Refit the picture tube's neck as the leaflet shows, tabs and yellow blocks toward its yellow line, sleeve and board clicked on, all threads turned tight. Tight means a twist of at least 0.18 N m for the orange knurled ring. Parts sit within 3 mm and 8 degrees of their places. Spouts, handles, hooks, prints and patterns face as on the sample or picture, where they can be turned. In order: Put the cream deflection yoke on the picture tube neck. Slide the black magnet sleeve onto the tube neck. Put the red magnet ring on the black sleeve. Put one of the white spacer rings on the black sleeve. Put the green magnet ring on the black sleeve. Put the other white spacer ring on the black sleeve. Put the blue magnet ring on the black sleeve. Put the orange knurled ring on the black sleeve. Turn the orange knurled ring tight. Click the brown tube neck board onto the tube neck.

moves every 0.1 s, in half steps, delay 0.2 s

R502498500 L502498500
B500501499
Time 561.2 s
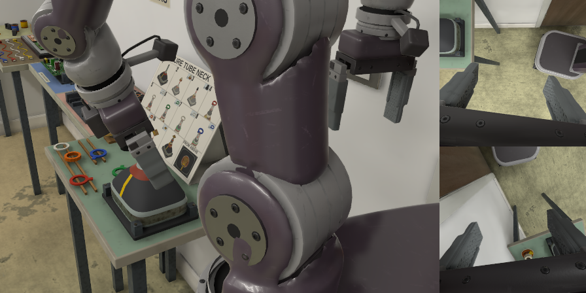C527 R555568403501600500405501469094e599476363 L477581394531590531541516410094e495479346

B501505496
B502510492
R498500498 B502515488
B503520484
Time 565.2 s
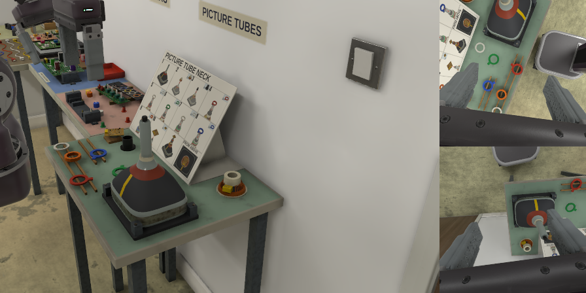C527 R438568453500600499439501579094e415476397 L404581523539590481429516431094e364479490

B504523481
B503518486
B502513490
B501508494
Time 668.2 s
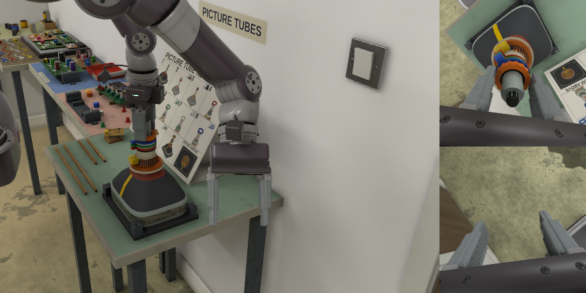C527 R512614398503581441400500494074e458523418 L459620494500600501542499591049e416508488

L502500500496610501500
L502500498496610501500
L502500498496610501500
L500500498497608503500
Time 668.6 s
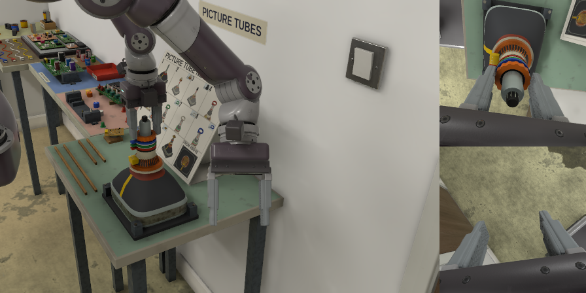C527 R512614398503581441400500494074e458523418 L460620494501600501595499530049e416508488

L500500498498610502500
L500500498498610502500
L498500498498610502500
L498500498500610502500
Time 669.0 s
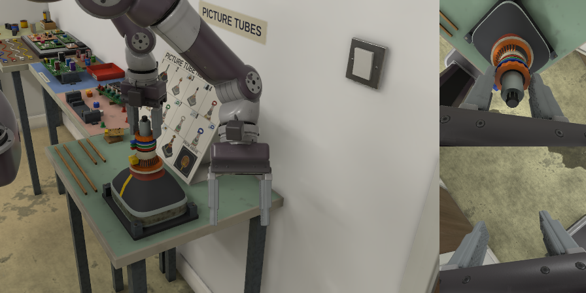C527 R512614398503581441400500494074e458523418 L460620494501600500587499450049e416508488

L498500498500602500500
L498500498500562500500
L498500498500522502500
hold
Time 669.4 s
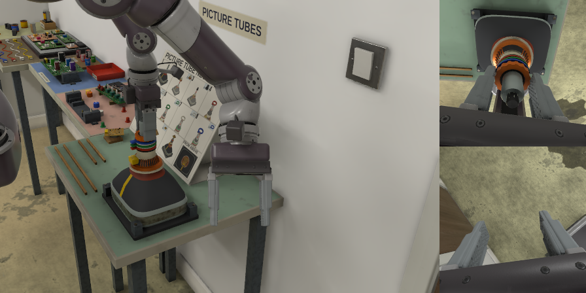C527 R512614398503581441400500494074e458523418 L460620494500600500536500407049e416508488

hold
L496500499500500500514
hold
hold
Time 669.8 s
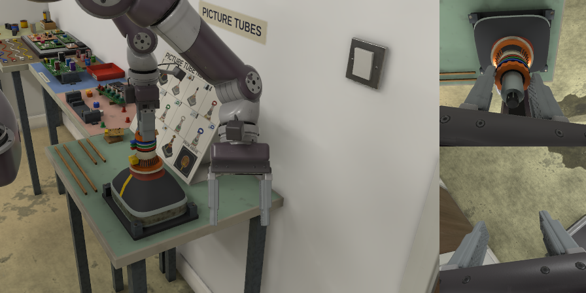C527 R512614398503581441400500494074e458523418 L460620494500600499534499406063e416509488

hold
L498498500502492500500
L498498500502452500500
L498498500500412500500
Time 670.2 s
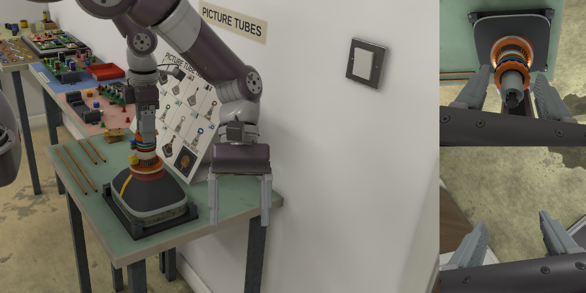C527 R512614398503581441400500494074e458523418 L460620494500600500536500407063e416509488

L498498502500394500500
L496498501500392500500
L496498501502390500500
L498498500502390500500
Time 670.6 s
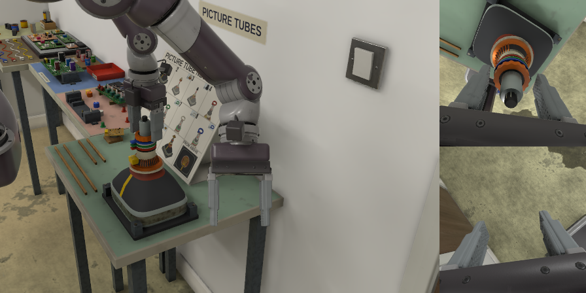C527 R512614398503581441400500494074e458523418 L460620494500600500589500455063e416509488

L498498500500390500500
L496498501500390500500
L496498501500390502500
L496498501500390502500
